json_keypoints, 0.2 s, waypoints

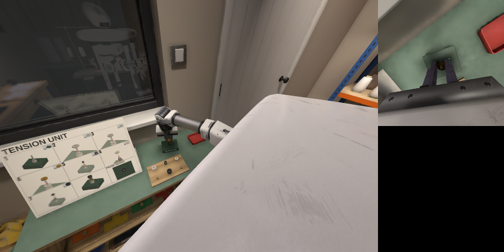R 672 -407 75, 22 -21 -95, -68 -73 0, 20. Base. Camera 226 -66 610, 50 -60 -62, -76 -64 0
{"arm": {"points": [644.7, -381.2, 189.3, 685.1, -392.3, 75.1, 658.1, -421.4, 75.3]}, "base": [0.0, 0.0, 0.000]}

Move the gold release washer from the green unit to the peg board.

{"arm": {"points": [644.7, -381.1, 212.2, 683.8, -393.7, 98.1, 659.5, -419.9, 98.2]}}
